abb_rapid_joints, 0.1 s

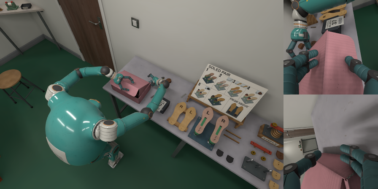R joints 69 30 -11 46 -94 73 -70, 692 -133 90, 29 79 -54, -18 -51 -84, 39, tips 0 -28 145, 12 27 146, -12 28 146. L joints 70 39 -41 116 -117 65 -112, 474 -72 192, 30 -72 -63, -90 0 -43, 57, tips 0 39 146, 12 -34 147, -12 -35 147. Torso joints 450. Base. Camera -89 -584 1213, 45 31 -84, 55 -83 -2
T_ROB_R: MoveAbsJ [68.7,30.3,-10.7,46.2,-94.4,73.1,-69.7], vmax, fine, tool0;
T_ROB_R: g_MoveTo 38.9;
T_ROB_R: Set_thumb [0.0,-28.4,145.2];
T_ROB_R: Set_index [11.5,27.4,146.3];
T_ROB_R: Set_middle [-11.5,27.7,146.3];
T_ROB_L: MoveAbsJ [70.3,38.8,-41.4,116.0,-117.1,64.8,-111.8], vmax, fine, tool0;
T_ROB_L: g_MoveTo 56.7;
T_ROB_L: Set_thumb [0.0,39.1,145.8];
T_ROB_L: Set_index [11.5,-34.4,146.9];
T_ROB_L: Set_middle [-11.5,-35.1,147.0];
Set_torso [449.9];
Set_base [0.0,0.0,0.0];

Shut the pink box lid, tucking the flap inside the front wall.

T_ROB_R: MoveAbsJ [68.7,30.3,-10.7,46.2,-94.4,73.0,-69.6], vmax, fine, tool0;
T_ROB_R: g_MoveTo 39.3;
T_ROB_R: Set_thumb [0.0,-28.0,144.8];
T_ROB_R: Set_index [11.5,27.5,146.2];
T_ROB_R: Set_middle [-11.5,27.9,146.2];
T_ROB_L: MoveAbsJ [70.0,38.9,-41.7,115.9,-117.9,64.3,-112.2], vmax, fine, tool0;
T_ROB_L: g_MoveTo 53.7;
T_ROB_L: Set_thumb [0.0,35.1,144.8];
T_ROB_L: Set_index [11.5,-34.7,146.9];
T_ROB_L: Set_middle [-11.5,-35.4,147.1];
